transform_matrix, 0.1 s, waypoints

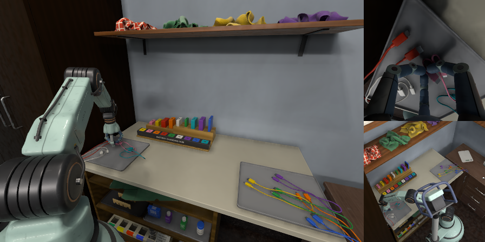R 513 363 12, -1 -1 -100, 12 -99 0, 6, tips 0 -6 133, 13 7 133, -12 6 133. Base. Camera -144 -360 551, 85 35 -40, 38 -93 0
matrix: 0.992 0.125 -0.007 0.513 0.125 -0.992 -0.006 0.363 -0.007 0.005 -1.000 0.012; gripper: 0.006; thumb: 0.000 -0.006 0.133; index: 0.013 0.007 0.133; middle: -0.012 0.006 0.133
base: 0.000 0.000 0.000

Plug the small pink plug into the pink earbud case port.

matrix: 0.991 0.131 -0.003 0.514 0.131 -0.991 -0.004 0.363 -0.003 0.003 -1.000 0.014; gripper: 0.000; thumb: 0.000 0.000 0.130; index: 0.006 0.004 0.129; middle: -0.005 0.002 0.129
